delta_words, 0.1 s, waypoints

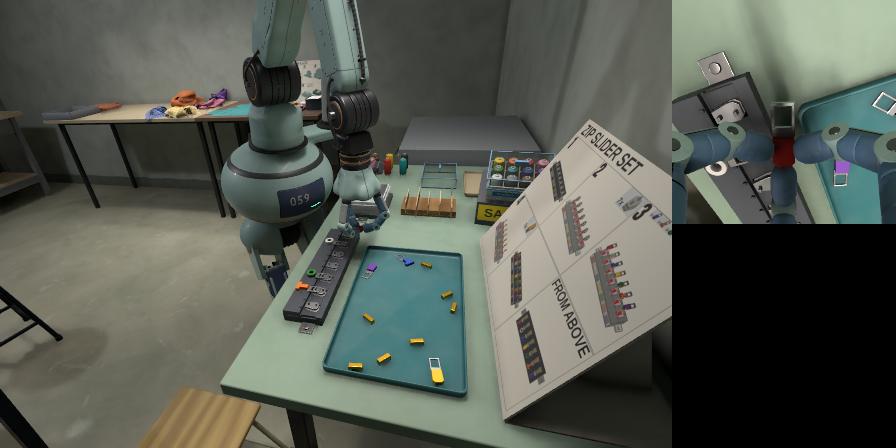R 20 382 657, 0 100 0, 41 0 -91, 15, tips 0 -16 132, 14 8 132, -12 7 132. Base. Camera 433, -4 48 88, 100 8 0

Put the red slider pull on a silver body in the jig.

R left 50 down 6 away 40 cw 59 close 14t500503499i498496498m501499499 B500500500
